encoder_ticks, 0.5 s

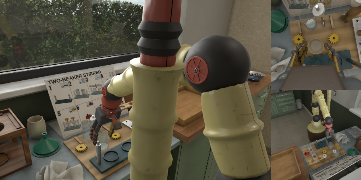R joints -20 -9 27 103 1 37 -1, 555 192 75, 35 13 -93, 35 -94 0, 69. Torso joints 41. Base. Camera -194 260 601, 89 -25 -38, -25 -97 4
1822,1948,2357,3215,2056,2470,2037,69,41,0,0,2048

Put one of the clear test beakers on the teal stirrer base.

1822,1959,2366,3214,2058,2448,2035,69,41,0,0,2048
